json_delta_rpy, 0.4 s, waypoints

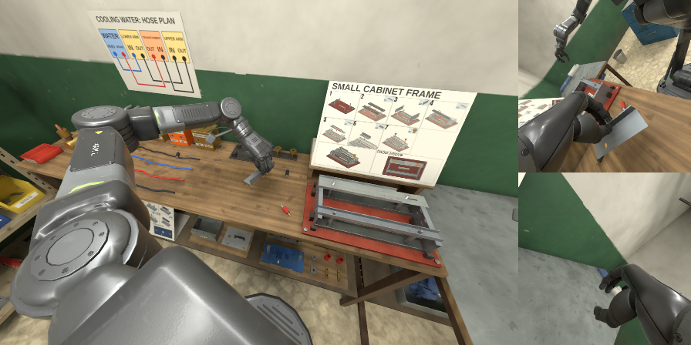R 501 -409 238, 34 -42 -84, 75 -42 51, 33, tips 15 23 124, 24 70 125, 7 71 125, -10 40 66, -22 39 60. L 425 283 139, 13 -17 -98, 16 98 -15, 0, tips 15 -42 124, 24 -54 125, 6 -54 125, -10 -41 57, -22 -41 52. Base. Head 34 46. Camera 65 46 578, 57 39 -72, 56 -83 -1

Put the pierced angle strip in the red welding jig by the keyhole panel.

{"right": {"position": {"x": 0.1, "y": 0.0, "z": -0.1}, "rotation": {"roll": 0.0, "pitch": 0.1, "yaw": 0.0}, "thumb": {"thumb_x": 0.2, "thumb_y": 0.4, "thumb_z": 0.0}, "index": {"index_x": 0.0, "index_y": 0.1, "index_z": 0.0}, "middle": {"middle_x": 0.0, "middle_y": -0.5, "middle_z": 0.3}, "ring": {"ring_x": -0.1, "ring_y": 0.5, "ring_z": -0.5}, "little": {"little_x": 0.2, "little_y": -0.1, "little_z": 0.0}}, "left": {"position": {"x": 23.7, "y": -38.7, "z": 25.1}, "rotation": {"roll": -0.2, "pitch": 0.0, "yaw": 18.5}, "thumb": {"thumb_x": 1.9, "thumb_y": -15.6, "thumb_z": -6.1}, "index": {"index_x": -1.8, "index_y": 7.7, "index_z": -3.0}, "middle": {"middle_x": -1.1, "middle_y": 6.6, "middle_z": -2.9}, "ring": {"ring_x": -0.4, "ring_y": -2.4, "ring_z": -1.3}, "little": {"little_x": 0.4, "little_y": 0.3, "little_z": 0.2}}, "base": {"forward": 0.0, "left": -0.1, "turn_left": 0.0}}
